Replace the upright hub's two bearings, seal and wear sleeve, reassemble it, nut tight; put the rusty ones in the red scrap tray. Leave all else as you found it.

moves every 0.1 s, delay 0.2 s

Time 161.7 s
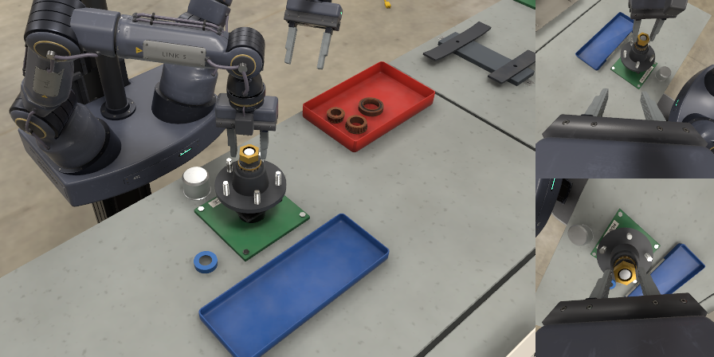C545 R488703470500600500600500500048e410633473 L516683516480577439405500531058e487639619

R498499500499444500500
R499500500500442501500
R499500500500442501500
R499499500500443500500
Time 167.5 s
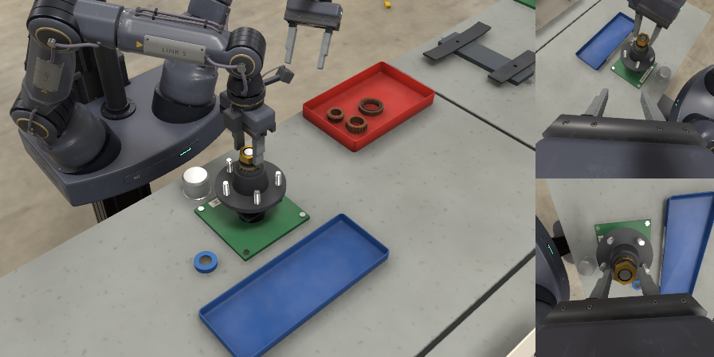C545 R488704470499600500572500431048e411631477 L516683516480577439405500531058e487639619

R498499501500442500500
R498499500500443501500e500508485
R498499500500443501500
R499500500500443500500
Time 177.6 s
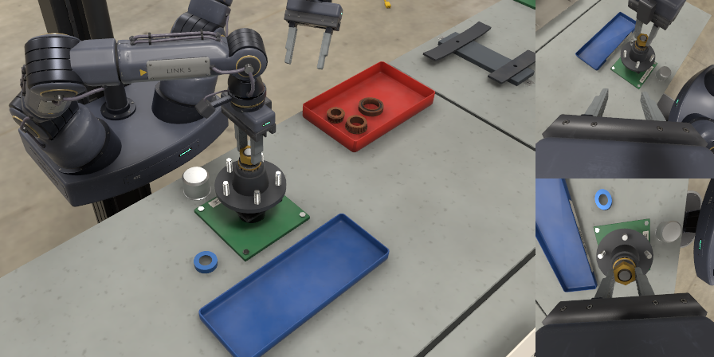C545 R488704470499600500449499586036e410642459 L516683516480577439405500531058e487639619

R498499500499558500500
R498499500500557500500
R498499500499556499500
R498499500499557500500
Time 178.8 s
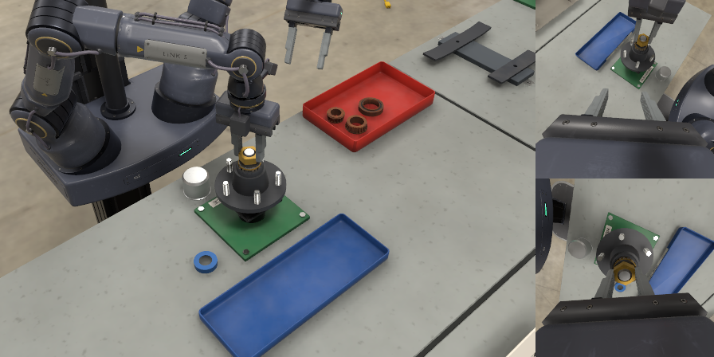C545 R488704470499600501588501452036e411632475 L516683516480577439405500531058e487639619

R498500500499534500500
hold
R498499500499501500500
hold
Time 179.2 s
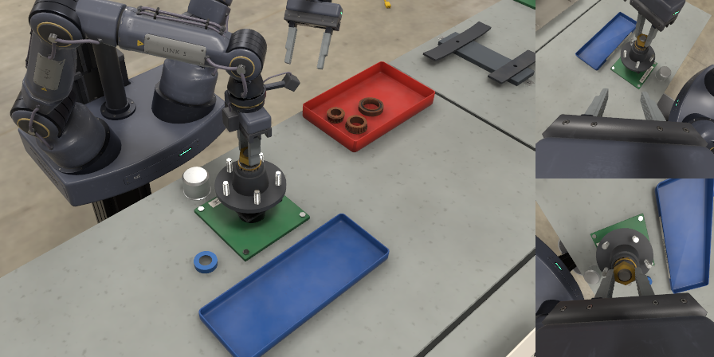C545 R488704470499600500543501410036e411630480 L516683516480577439405500531058e487639619

hold
R499500500500496500500
R499500500500476500500e499504491
R498499500500454500500
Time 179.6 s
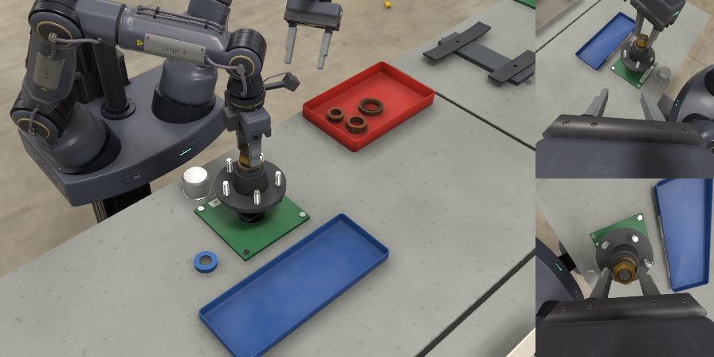C545 R488704470499600500543500410048e411630480 L516683516480577439405500531058e487639619

R498499500500444500500
R499499500500444500500
R499500500500444500500
R499499500500443500500
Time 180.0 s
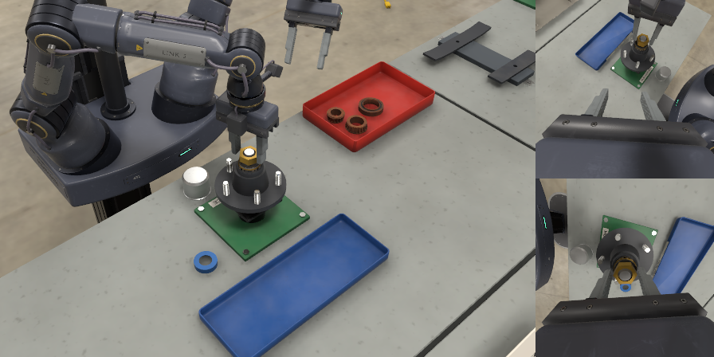C545 R488704470500600500590500457048e410632476 L516683516480577439405500531058e487639619

R498499500500442501500e500508485
R498499500500442501500
R499499500500443500500
R499499500500442500500
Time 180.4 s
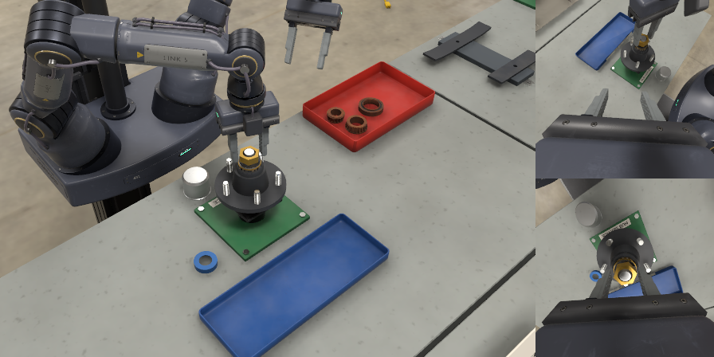C545 R488704470499600500591501541048e410635470 L516683516481577439405500531058e487639619

R498500500500443500500
R499500500500443500500
R499499500500444500500e502511487
R498499500500443501500
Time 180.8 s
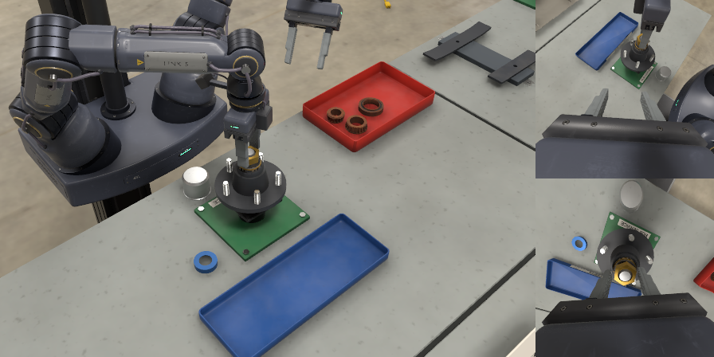C545 R488704470500600500526500597048e410637465 L516683516480577439405500531058e487639619

R498500500500442500500
R499499501500444500500
R499499501499443500500e503511488
R499499500500443500500
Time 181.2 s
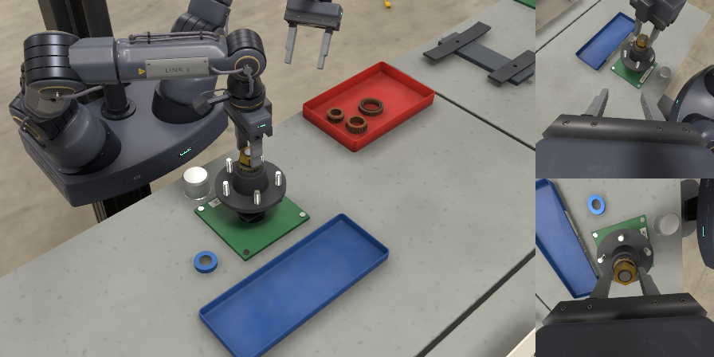C545 R488704470500600500443500582048e410642460 L516683516480577439405500531058e487639619

R498500499500443500500
R498500500500442500500
R499499501500443500500
R499499500499443500500e504513490
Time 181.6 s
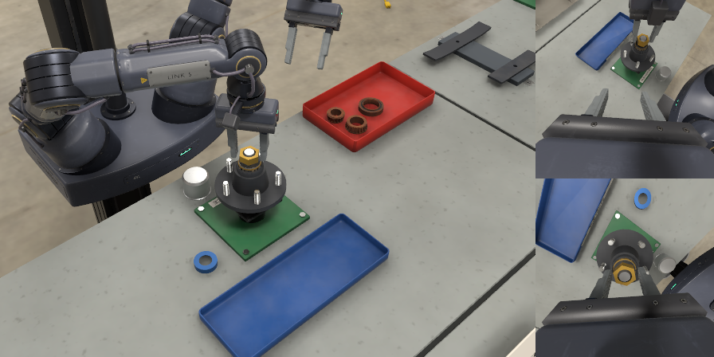C545 R488704470500600500400500509048e411646455 L516683516480577439405500531058e487639619

R499499500499444500500
R498500500500447500460
R498499501500468500460
R498500500500489500460
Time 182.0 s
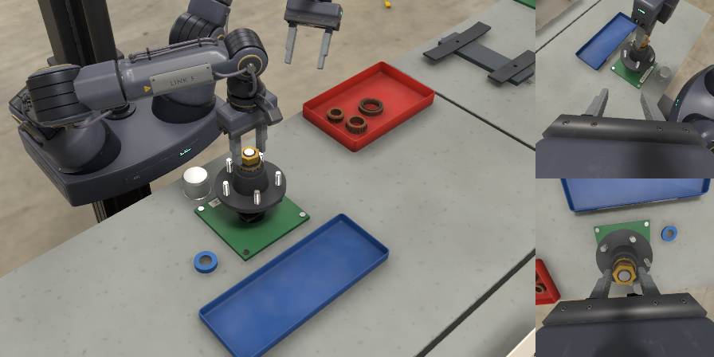C545 R488704470500600500428500430048e412651451 L516683516480577439405500531058e487639619

R499499500500498500500
R499500499500500500464
hold
hold
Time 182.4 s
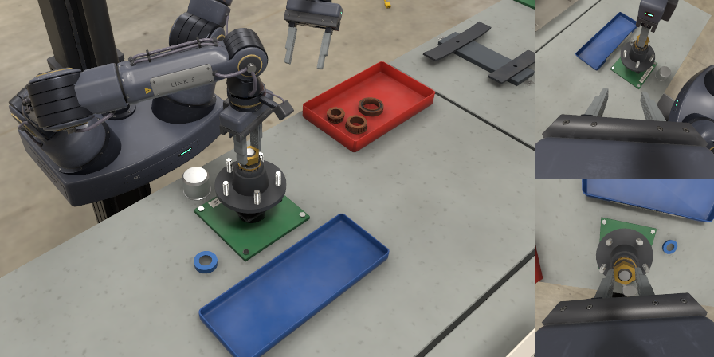C545 R488704470500600500443500418036e412653450 L516683516480577439405500531058e487639619

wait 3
R499500499500525500500e500497502
R499500500500550500500
R499500499500558500500
R499500499500560500500e497490509
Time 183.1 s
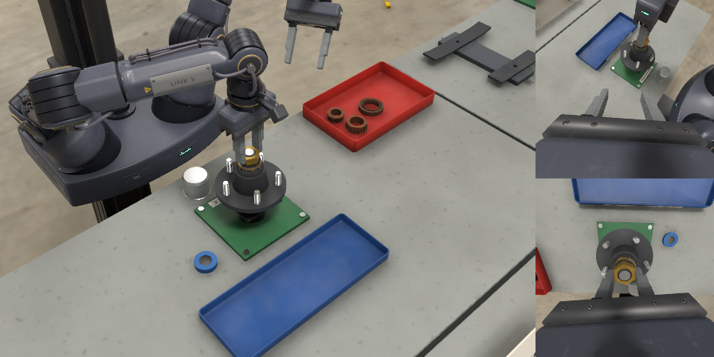C545 R488704470499600500424500435036e412652451 L516683516481577439405500531058e487639619

R498500499500560499500
R498500499500560499500
R498500499500560499500
R498500499500559499500e498491509
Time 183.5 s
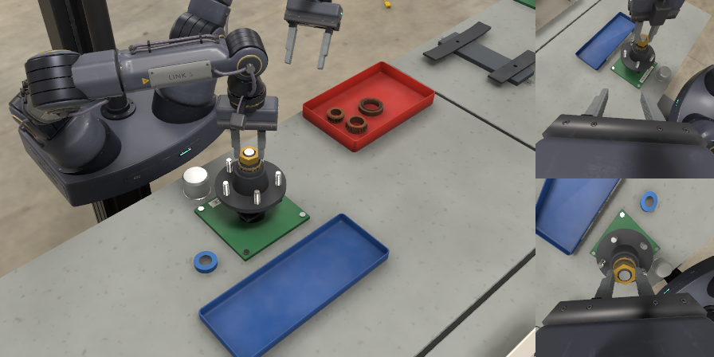C545 R488704470499600500402499518036e411647455 L516683516480577439405500531058e487639619

R498500499500559499500
R498500499500559499500
R498500499500559499500
R498500500499559499500
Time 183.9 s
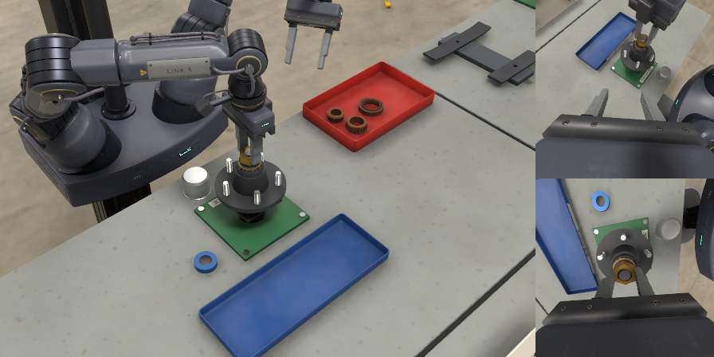C545 R488704470499600500453499588036e410643459 L516683516480577439405500531058e487639619

R498500500499559499500e499492510
R498500500499559500500
R497500500500559500500
R497500500500556499500
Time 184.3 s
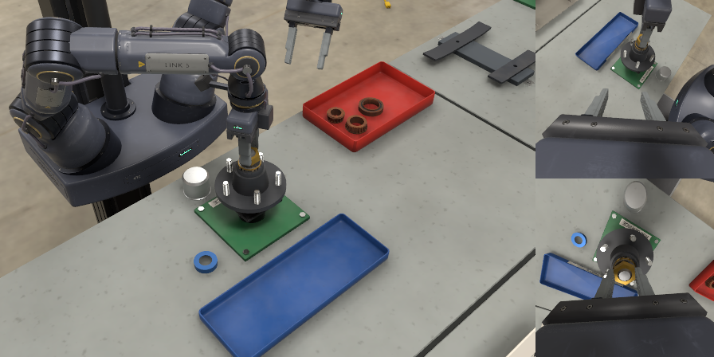C545 R488704470499600500539500592036e410638464 L516683516480577439405500531058e487639619

R497500500499541500500
R498500500500524500500
R498500500500516500500
R498500500499515500500
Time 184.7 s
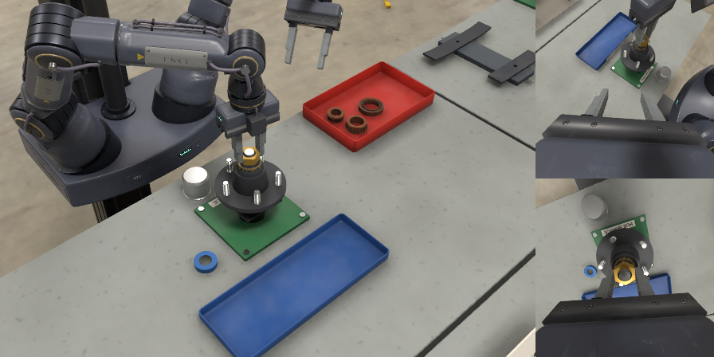C545 R488704470499600500590500544036e410635469 L516683516480577439405500531058e487639619

R498500500499515500500
R498500500500515500500
R498500500500516500500
R498500500499516500500
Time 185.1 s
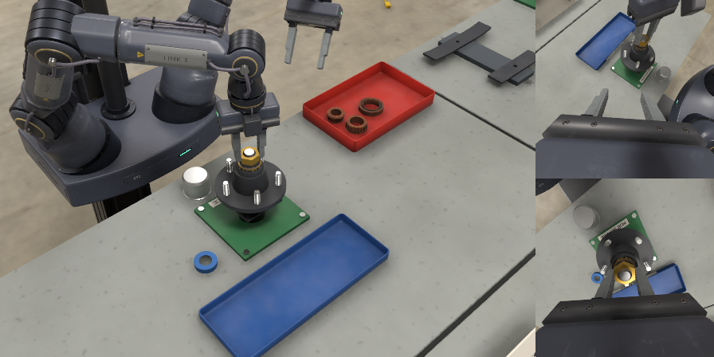C545 R488704470499600500597501522036e410634471 L516683516480577439405500531058e487639619

R498500500499516500500
R498500500500516500500e500499500
R498500500500516500500
R498500500499516500500
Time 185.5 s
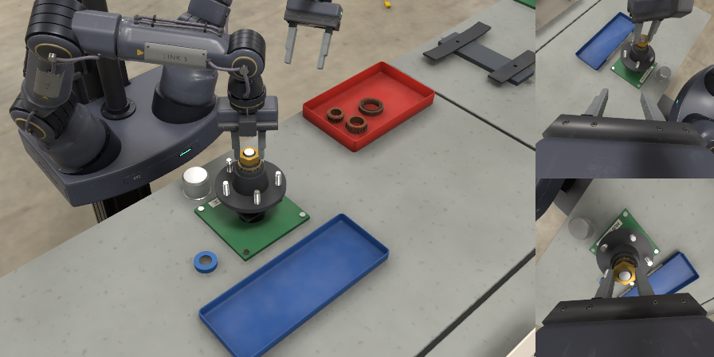C545 R488704470499600500600501499036e410634473 L516683516480577439405500531058e487639619

R498500500499516500500
R499499500500500500500
hold
hold
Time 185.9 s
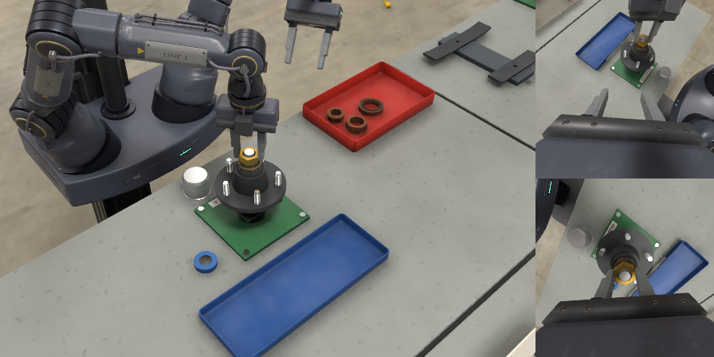C545 R488704470499600500598501482037e410633473 L516683516480577439405500531058e487639619

hold
hold
R498499500500501500513
hold
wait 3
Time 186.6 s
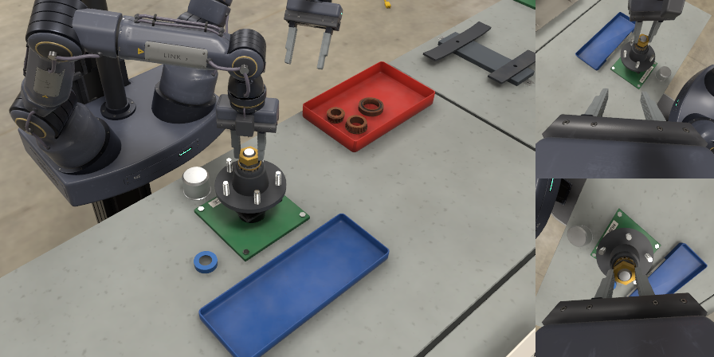C545 R488704470499600500599501486038e411633473 L516683516480577439405500531058e487639619

hold
R499485501
R497471498500499499500
R489472488500494499500
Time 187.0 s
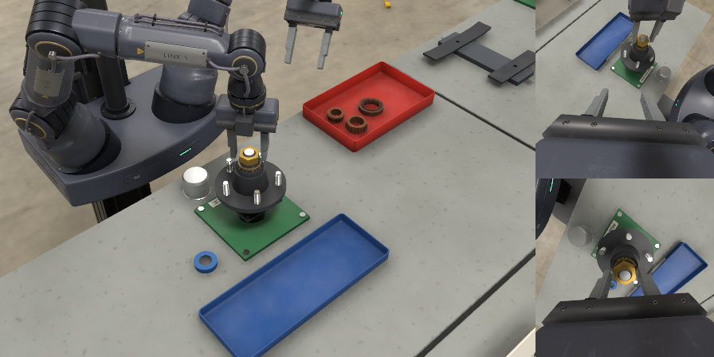C545 R488703470499600500599501485049e410633473 L516683516480577439405500531058e487639619

R481482476500488500500
R475497466500484500500
R472511462500482500500
R471519462500481500500
